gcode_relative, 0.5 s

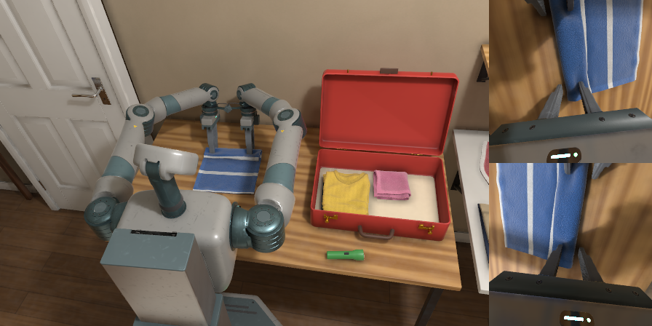R 695 -77 783, -29 0 -96, 96 -2 -29, 41. L 697 92 783, -30 2 -96, -95 3 30, 41. Base. Camera -578 -393 2050, 67 19 -72, 15 -98 -11

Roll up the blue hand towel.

T1 G91 G1 X-1.2 Y-0.9 Z-3.3
T2 G91 G1 X-1.6 Y-0.5 Z-3.8 A-0.1 B0.1 C0.1 S41.0
